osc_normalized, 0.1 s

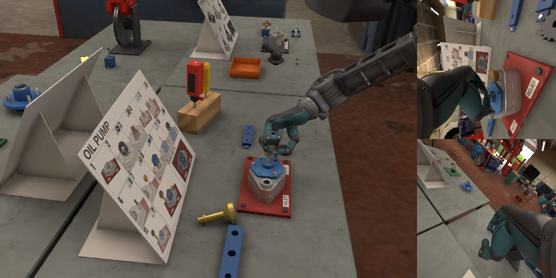R 441 -417 388, 1 -1 -100, 100 2 1, 13, tips 17 27 107, 17 67 108, 6 43 74, -10 41 66. L 375 484 89, 38 64 -67, -86 51 0, 0, tips 17 -35 106, 19 -56 108, 6 -43 69, -10 -41 60. Base. Camera 713 1297 655, -17 -84 -52, -98 19 1

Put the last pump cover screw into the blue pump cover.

[0.000, 0.000, 0.000, 0.000, 0.000, 0.000, 0.74, 0.000, 0.000, 0.000, 0.000, 0.000, 0.000, 0.000, 0.000, 0.000, 0.000, 0.000, 0.000, 0.000, -0.002, 0.000, 0.001, -0.001, -0.001, 1.00, 0.002, -0.015, -0.006, 0.000, 0.011, -0.006, 0.000, 0.000, 0.000, 0.000, 0.000, 0.000, 0.000, 0.000, 0.000]
